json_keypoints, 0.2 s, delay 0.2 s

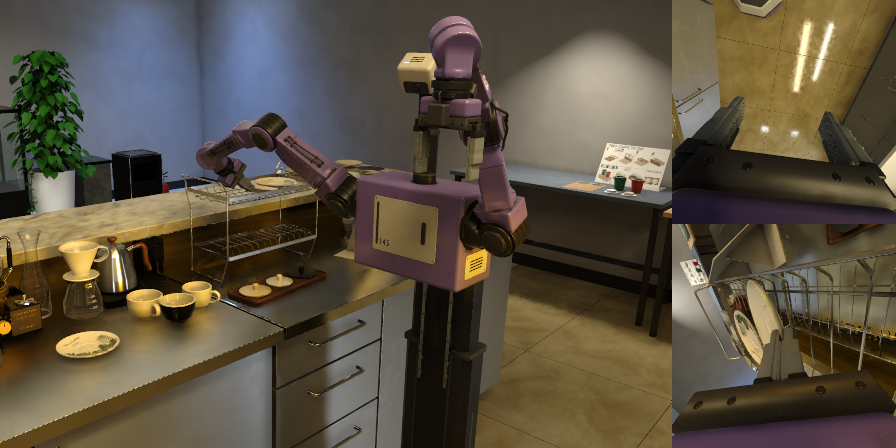R -14 -769 308, -79 1 -62, 61 0 -79, 3. L 483 329 581, 0 0 -100, 0 100 0, 94. Base. Camera 1440 919 773, -73 -64 -26, -67 75 3
{"right": {"points": [80.7, -769.9, 382.1, -21.0, -768.9, 317.4, -6.8, -769.0, 299.1]}, "left": {"points": [482.9, 328.6, 701.2, 482.9, 385.6, 581.2, 482.9, 271.6, 581.1]}, "base": [0.0, 0.0, 0.000]}

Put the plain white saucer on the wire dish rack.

{"right": {"points": [80.7, -769.1, 380.5, -30.7, -768.2, 328.4, 2.5, -768.4, 285.6]}, "left": {"points": [483.1, 329.3, 701.0, 483.1, 386.3, 580.9, 483.0, 272.3, 581.0]}, "base": [0.1, 0.0, 0.000]}
